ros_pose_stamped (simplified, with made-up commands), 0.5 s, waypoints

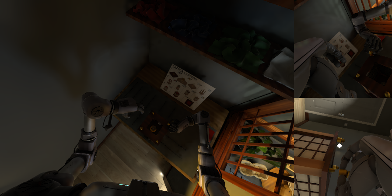R 325 -131 268, 21 89 -40, -93 31 21, 5, tips 16 30 108, 22 56 110, 5 45 63, -12 42 56, -28 39 52. L 330 89 468, -5 -18 -98, -51 85 -13, 63, tips 15 -7 124, 24 -86 126, 5 -86 126, -11 -40 66, -27 -38 59. Base. Camera 215 7 1023, 36 5 -93, 13 -99 0
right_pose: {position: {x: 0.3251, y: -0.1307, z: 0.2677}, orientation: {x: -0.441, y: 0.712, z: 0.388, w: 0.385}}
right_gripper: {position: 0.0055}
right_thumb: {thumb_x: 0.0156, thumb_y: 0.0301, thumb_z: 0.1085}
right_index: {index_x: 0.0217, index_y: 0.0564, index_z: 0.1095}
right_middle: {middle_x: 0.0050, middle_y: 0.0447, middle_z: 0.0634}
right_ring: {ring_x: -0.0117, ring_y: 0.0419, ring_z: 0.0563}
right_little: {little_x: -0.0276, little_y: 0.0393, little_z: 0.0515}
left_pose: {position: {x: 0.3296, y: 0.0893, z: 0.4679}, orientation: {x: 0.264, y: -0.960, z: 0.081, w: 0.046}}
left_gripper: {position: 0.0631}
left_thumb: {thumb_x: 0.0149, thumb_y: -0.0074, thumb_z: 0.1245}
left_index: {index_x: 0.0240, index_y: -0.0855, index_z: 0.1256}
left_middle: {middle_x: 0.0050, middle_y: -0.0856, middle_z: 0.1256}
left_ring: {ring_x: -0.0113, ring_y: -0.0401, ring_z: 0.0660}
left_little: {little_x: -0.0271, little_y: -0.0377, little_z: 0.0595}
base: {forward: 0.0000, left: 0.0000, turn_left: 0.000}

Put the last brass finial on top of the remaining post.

right_pose: {position: {x: 0.3229, y: -0.1304, z: 0.2641}, orientation: {x: -0.446, y: 0.723, z: 0.376, w: 0.369}}
right_gripper: {position: 0.0000}
right_thumb: {thumb_x: 0.0167, thumb_y: 0.0352, thumb_z: 0.1059}
right_index: {index_x: 0.0217, index_y: 0.0508, index_z: 0.1064}
right_middle: {middle_x: 0.0050, middle_y: 0.0442, middle_z: 0.0634}
right_ring: {ring_x: -0.0114, ring_y: 0.0411, ring_z: 0.0568}
right_little: {little_x: -0.0273, little_y: 0.0394, little_z: 0.0515}
left_pose: {position: {x: 0.3297, y: 0.0893, z: 0.4679}, orientation: {x: 0.264, y: -0.960, z: 0.081, w: 0.046}}
left_gripper: {position: 0.0635}
left_thumb: {thumb_x: 0.0150, thumb_y: -0.0067, thumb_z: 0.1244}
left_index: {index_x: 0.0243, index_y: -0.0858, index_z: 0.1256}
left_middle: {middle_x: 0.0050, middle_y: -0.0859, middle_z: 0.1256}
left_ring: {ring_x: -0.0115, ring_y: -0.0400, ring_z: 0.0661}
left_little: {little_x: -0.0272, little_y: -0.0379, little_z: 0.0594}
base: {forward: -0.0001, left: 0.0001, turn_left: 0.000}
